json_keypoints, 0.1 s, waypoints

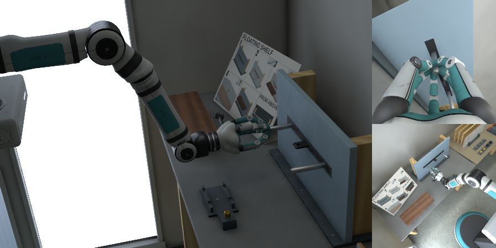R 852 32 167, 100 0 4, -1 -96 29, 9, tips 0 -11 145, 13 -5 146, 8 12 145, -7 10 145, -10 -3 145. Base. Camera 401 -1422 1002, 13 88 -46, 98 -19 -9
{"arm": {"points": [731.7, 32.1, 162.5, 851.7, 46.5, 163.1, 851.4, 18.4, 171.7], "thumb": [0.0, -11.5, 144.6], "index": [12.9, -5.0, 145.5], "middle": [7.9, 12.1, 145.4], "ring": [-7.2, 9.6, 145.2], "little": [-10.0, -3.2, 144.5]}, "base": [0.0, 0.0, 0.000]}

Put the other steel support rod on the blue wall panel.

{"arm": {"points": [733.7, 37.4, 165.6, 853.8, 49.0, 174.3, 853.4, 20.5, 163.0], "thumb": [0.0, 7.1, 131.9], "index": [-16.2, 9.8, 120.5], "middle": [-9.0, -12.9, 123.4], "ring": [10.8, -14.4, 121.3], "little": [14.5, 4.3, 126.0]}, "base": [0.1, -0.1, 0.000]}
